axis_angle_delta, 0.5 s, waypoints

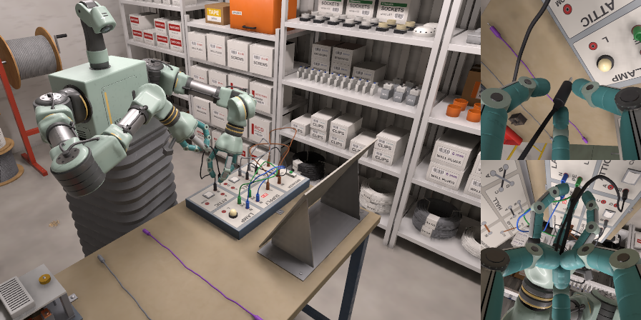R 443 -10 307, 38 52 -77, -81 59 0, 0, tips 0 -9 134, 7 4 134, -6 4 134. L 467 22 189, -15 -37 -92, 29 87 -40, 27, tips 0 22 146, 19 -11 147, -19 -11 146. Base. Camera 1012 -833 841, -41 76 -50, 88 47 -1

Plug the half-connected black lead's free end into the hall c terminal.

right position: 0.0 0.0 0.0; thumb: 0.0 0.7 -0.5; index: -0.9 -0.6 -0.7; middle: 1.0 -0.6 -0.7
left gripper: 1.5; thumb: 0.0 -0.6 0.0; index: -0.7 0.3 -0.1; middle: 0.5 0.3 0.0
base: 0.0 0.0 0.0
